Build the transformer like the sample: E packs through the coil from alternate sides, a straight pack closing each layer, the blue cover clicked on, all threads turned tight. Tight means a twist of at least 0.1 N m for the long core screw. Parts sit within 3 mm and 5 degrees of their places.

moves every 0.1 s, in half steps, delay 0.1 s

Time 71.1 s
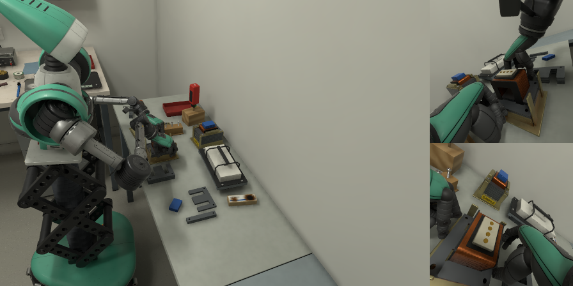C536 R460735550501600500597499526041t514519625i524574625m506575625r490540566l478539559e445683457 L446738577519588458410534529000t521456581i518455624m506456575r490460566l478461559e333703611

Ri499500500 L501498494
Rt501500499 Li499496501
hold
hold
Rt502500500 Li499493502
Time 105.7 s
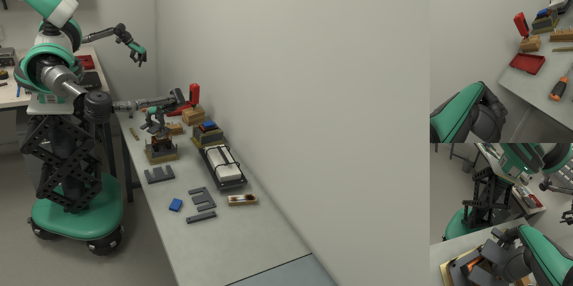C536 R447710568497600502410497544035t514523625i524573625m506573625r490542556l478542551e409652512 L403699708500600500400500503000t521456581i518453624m506456575r490460566l478461559e300679720

R490496537500446500500e529500551
R489498539500446500500e529498553
R489500539500444500500
R491504540500444500500
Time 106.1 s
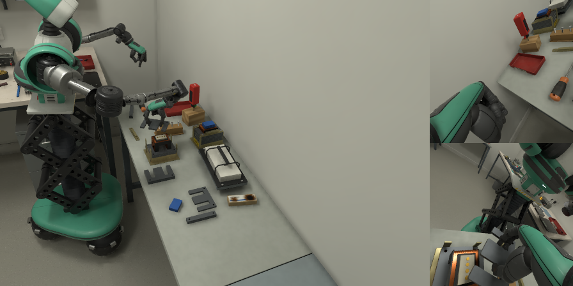C536 R445710576496600500400496504035t514523625i524573625m506573625r490542556l478542551e415652523 L403699709500600500400500503000t521456581i518453624m506456575r490460566l478461559e300679720

R491518538500446500500e522492557
R492550532500452500500e517500554
R493576525500460500500e512520552
R492578516500474500500e505530537
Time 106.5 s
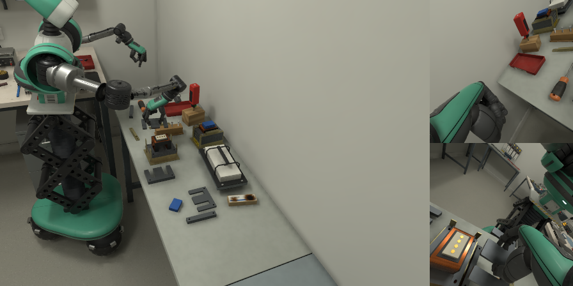C536 R444718584496600499406496467035t514523625i524573625m506573625r490542556l478542551e419654535 L403699709500600500400500503000t521456581i518453624m506456575r490460566l478461559e300679720

R496560509501486498500e501526522
R499530502e500510509
Re500502504
hold
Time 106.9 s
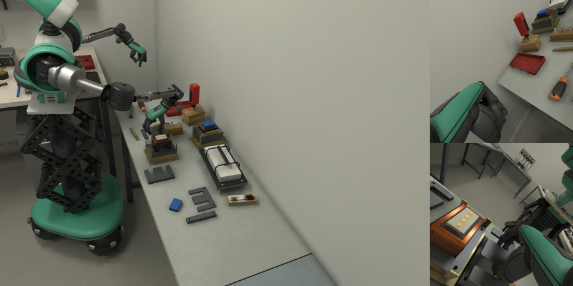C536 R443729585497600499409496458035t514523625i524573625m506573625r490542556l478542551e419657538 L403699709500600500400500503000t521456581i518453624m506456575r490460566l478461559e300679720

hold
hold
hold
R502504501489508495500
R503510497479516488500
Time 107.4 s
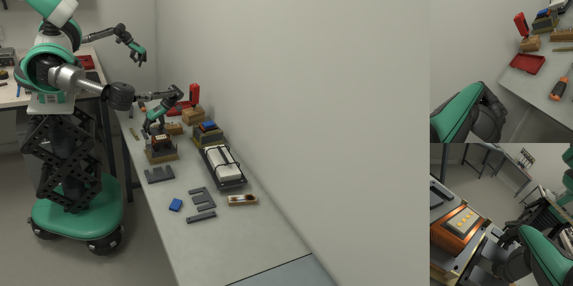C536 R443729585497600498409497459035t514523625i524573625m506573625r490542556l478542551e419657539 L403699709500600500400500503000t521456581i518453624m506456575r490460566l478461559e300679720

R507510490483514490500
R509504484492508494500
R509500489496500498500
R510498493498496499500
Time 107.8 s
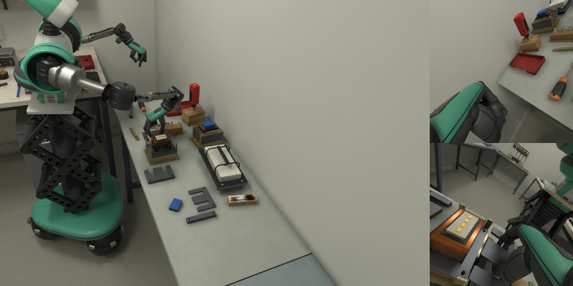C536 R446732583502599487406498466035t514523625i524573625m506573625r490542556l478542551e419658540 L403699709500600500400500503000t521456581i518453624m506456575r490460566l478461559e300679720

R505498494500490500500
R502496490500488500500
R501494487500490500500
R502494486
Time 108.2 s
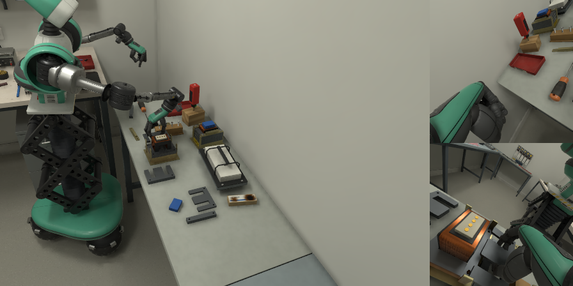C536 R446732581503599487408498461035t514523625i524573625m506573625r490542556l478542551e419657540 L403699709500600500400500503000t521456581i518453624m506456575r490460566l478461559e300679720

R505496485
R504496486
R506494487
R507494485
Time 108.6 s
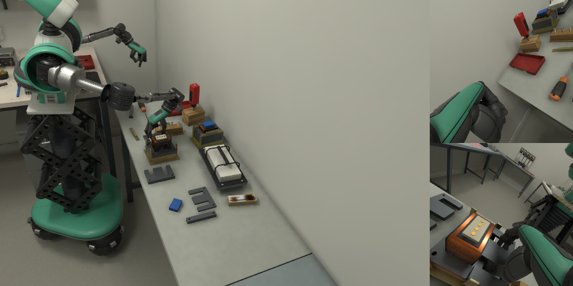C536 R447731578503599487409498459035t514523625i524573625m506573625r490542556l478542551e419657538 L403699709500600500400500503000t521456581i518453624m506456575r490460566l478461559e300679720

R508494484t503520494i498489497m501491497r500501500
R507494481
R507494479
R508494482
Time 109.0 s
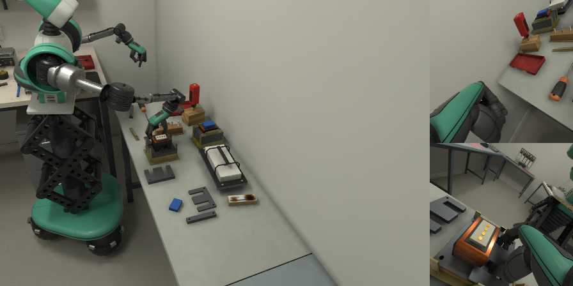C536 R449731574503599487409498459035t515523624i523573625m507573625r490543556l478542551e418656536 L403699709500600500400500503000t521456581i518453624m506456575r490460566l478461559e300679720

R505494489
R502496496
hold
hold
R498502499t502515497i500492499m499493498
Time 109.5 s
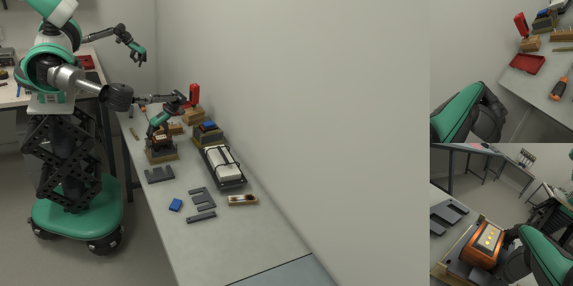C536 R450730572503599487409498459035t515523624i523573625m507573625r490543556l478542551e418656535 L403699709500600500400500503000t521456581i518453624m506456575r490460566l478461559e300679720

R498504499t500505499i500497499m500498499
Rt500499500i500501500m500501500
Rt500499500i500501500
Rt500498500i500502500m500502500
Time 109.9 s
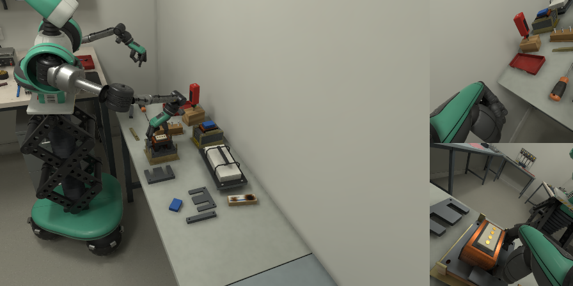C536 R450731572503599487409498459036t515522624i523574625m507573625r490543556l478542551e418657535 L403699709500600500400500503000t521456581i518453624m506456575r490460566l478461559e300679720

R500498500i500502500m500501500
R497486505
R492474516504502500500
R484480535510510502500t500498500r500499502l500499502e501490498
